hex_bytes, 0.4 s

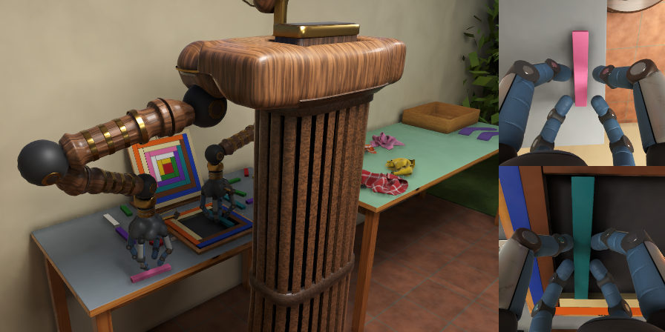R -123 886 1671, 5 100 -5, -100 5 7, 37, tips 0 -29 179, 29 0 179, 1 28 178, -28 -1 178. L -332 853 1279, 0 100 0, 99 0 -17, 47, tips 0 34 179, 34 0 179, 0 -33 179, -34 0 179. Base. Camera 1715, 1 36 93, 100 -1 0

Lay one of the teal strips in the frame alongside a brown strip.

8167F6838793765802C7F8007E980681B8018068048288027E37FB802800800800800800800C1C800800800800800800800800800800800800800800800
